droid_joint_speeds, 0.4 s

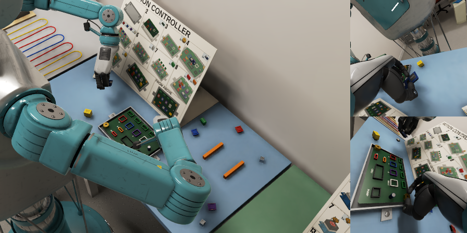R joints 61 56 -95 110 47 -29 16, 403 -168 821, 1 2 -100, 59 80 2, 4, tips 13 33 107, 19 60 109, 7 45 63. L joints 68 30 -82 85 106 -79 -90, 386 95 880, -2 -1 -100, 75 67 -3, 10, tips 17 -28 107, 18 -62 108, 6 -44 68. Torso joints 349. Base. Camera -85 -778 1917, 42 47 -78, 76 -65 1

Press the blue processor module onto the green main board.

[-0.02, 0.00, 0.02, 0.01, -0.06, -0.02, 0.06, 1.00, 0.000, 0.000, 0.000, 0.000, 0.000, 0.000, 0.000, 0.000, 0.000, 0.00, 0.00, 0.00, 0.00, 0.00, 0.00, 0.00, 1.00, 0.000, 0.000, 0.000, 0.000, 0.000, 0.000, 0.000, 0.000, 0.000, 0.000, 0.000, 0.000, 0.000]
